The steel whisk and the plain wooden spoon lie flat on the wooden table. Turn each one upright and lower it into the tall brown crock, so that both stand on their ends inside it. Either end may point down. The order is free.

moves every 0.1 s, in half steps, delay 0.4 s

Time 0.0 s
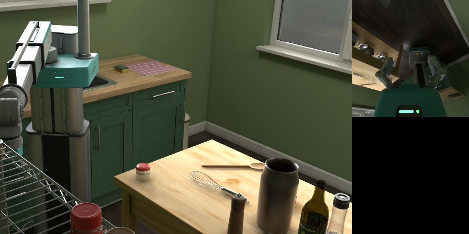C522 R396665537500600500400500503070e391616561

hold
R511500507500492500500
R529500520500482500500
R555500538500466500500
R580500554500450500500
R593500562502442500500
R597500563502440500497
R595500563502440500500
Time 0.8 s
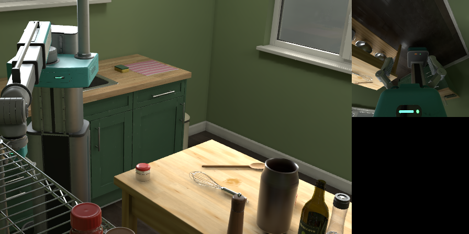C522 R402665541500600500401500489070e397616565

R593500564502440498496
R593500562502440498500
R595500561502438498500
R595500561502438500500
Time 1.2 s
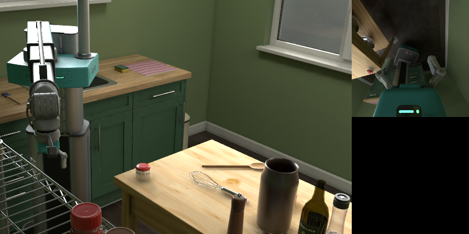C522 R423665555499600501415500447067e415616577

R593500564500440500500
R591500564502440498500
R593500564502440498497
R592500560502440498497
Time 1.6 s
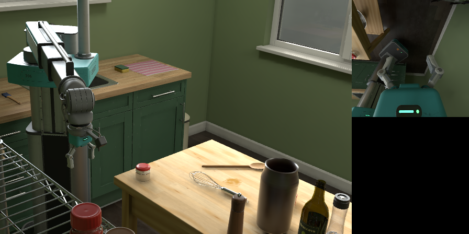C522 R443665568499600502447501415066e433616589

R593500562502438498500
R591500562502440498500
R588500560502440500500
R590500560502440500500
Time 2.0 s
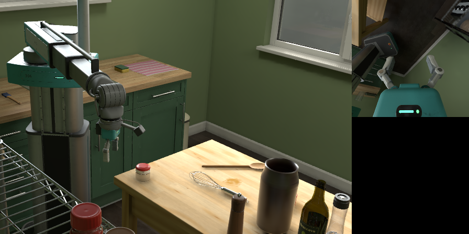C522 R463665581499600502489502401063e450616601

R593500562502440498500
R593500562502440498500
R591500562502440498497
R591500562502440498500
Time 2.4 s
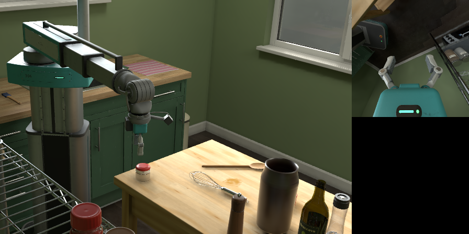C522 R482665594498600503534504406063e468616612

R590500560502440498500
R593500562502440498500
R593500562504440498500
R593500562504440498500
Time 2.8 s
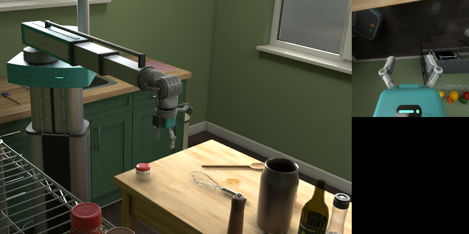C522 R502665608498600503572504431060e486616623

R595500561502438498500
R593500562502440500500
R593500564502440500497
R595500563504438498500
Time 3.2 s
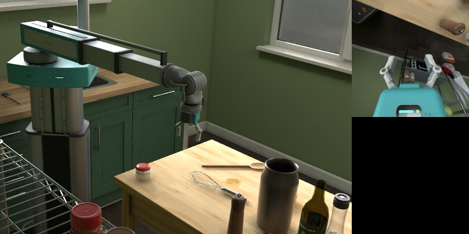C522 R522665621497600504595504470060e504616634

R593500564504440498500
R595500563504440498500
R595500563504440498500
R597500563504440498500
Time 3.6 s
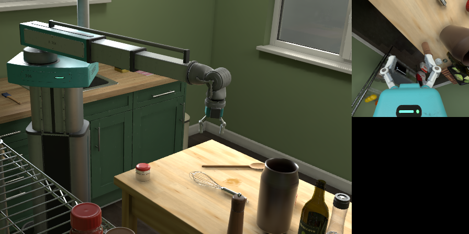C522 R543665634496600504599504515057e524616645

R595500563502440498500
R582500554502450498500
R561500542502462498500
R536500522502478500500
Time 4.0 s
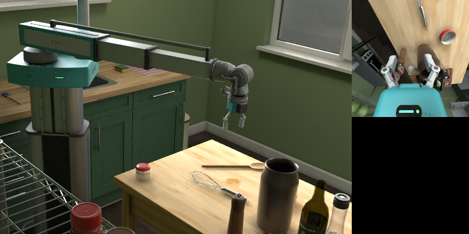C522 R563664648495600504582502557057e544616657

hold
R502500500
R498500500
hold
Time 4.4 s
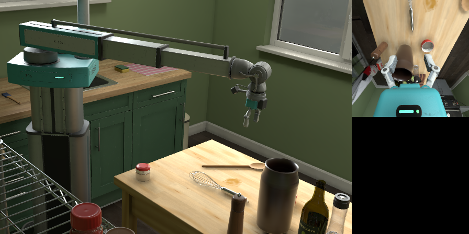C522 R577664657494600504562501578057e557616665

R500502500
R500508500e498508498
R500516500e498518498
R500526500e498526498
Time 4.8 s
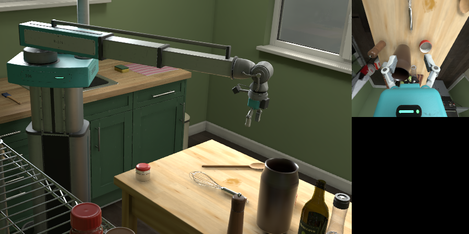C522 R577664657494600504562500579057e557616665

R500534500e498534498
R500542498e498540500
R500548500e498544500
R500556500e498546500
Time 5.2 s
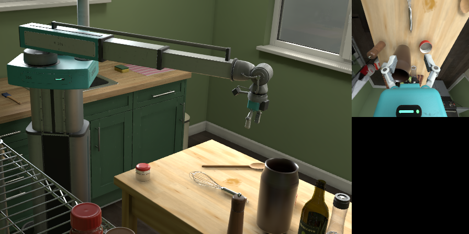C522 R577668657494600504562500579057e557619665

R500558500e498544500
R500558500500498500500e498544500
R500556500e498544500
R500558500e498544500
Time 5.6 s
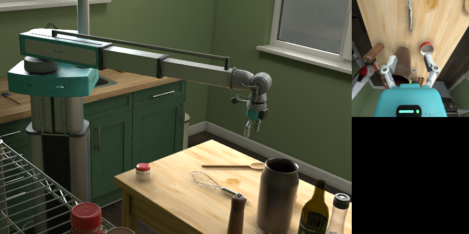C522 R577677657494600504562500578057e557628665

R498558500e498544500
R498558500e498544500
R500556500e500544500
R500556500e500544500
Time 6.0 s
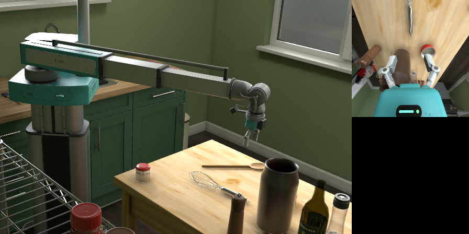C522 R577687657495600504561500579057e557639665

R500558500e500544500
R500556500e500544500
R500558500e500544500
R500558500e500544500
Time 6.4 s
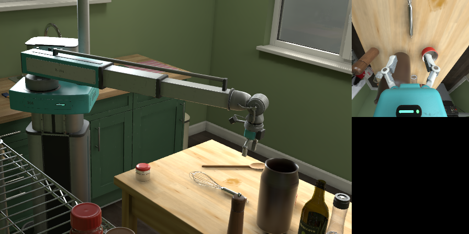C522 R577697657495600504561500579057e557649665

R500556500e500544500
R500556500e500544500
R500558500e500544500
R500558500e500544500
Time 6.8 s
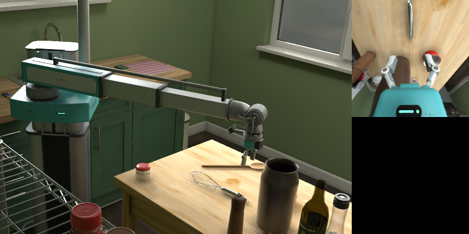C522 R577707657495600504561500579057e557658665

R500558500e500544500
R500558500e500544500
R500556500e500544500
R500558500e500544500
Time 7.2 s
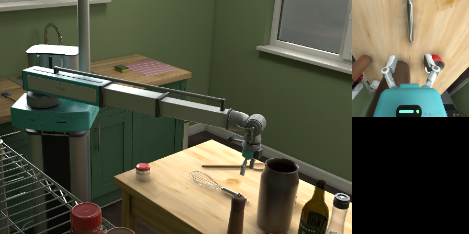C522 R577717657495600504561500579057e557668665

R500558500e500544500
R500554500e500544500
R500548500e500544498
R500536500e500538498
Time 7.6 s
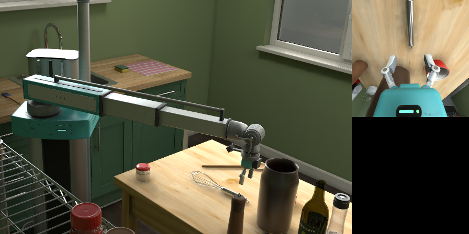C522 R577727657495600504561500579057e557678665

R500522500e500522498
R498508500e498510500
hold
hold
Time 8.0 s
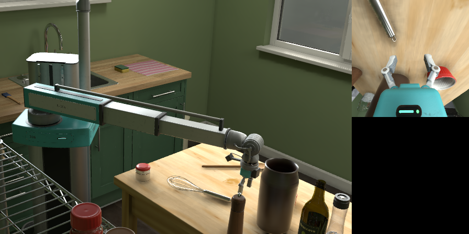C522 R578737657494600504561500579057e557688665

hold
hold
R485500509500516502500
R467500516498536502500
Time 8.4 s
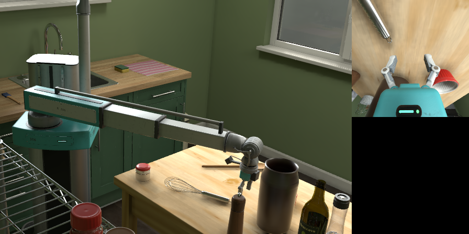C522 R577738657494600504561500579057e557689665

R453498521496558504500
R451498520496576506500
R459500511495584508500
R468498504495586510500
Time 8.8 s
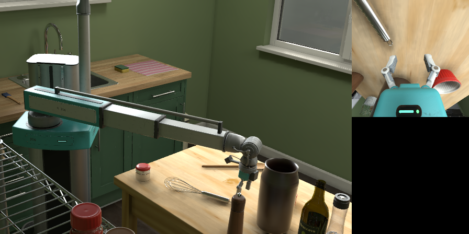C522 R574738659494600504571501571057e554689666

R478500498493586511500
R484500495493584509500
R487498493493586509500
R491498491491586509500
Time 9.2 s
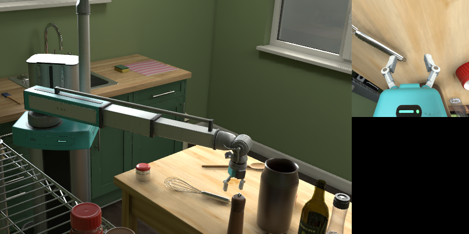C522 R565738662491599505598508518057e547689669

R495498488491584509500
R495498488491586509500
R495498488489586509500
R497498488489584511500
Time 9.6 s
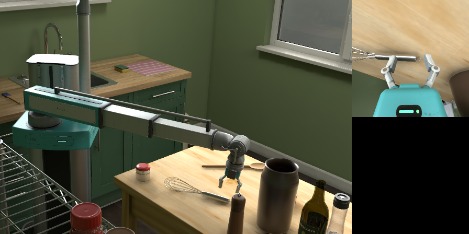C522 R562737660488599506589513456057e545689667

R497498488489584511500
R497498486487586509500
R497498488487586509500
R499498490487582511500
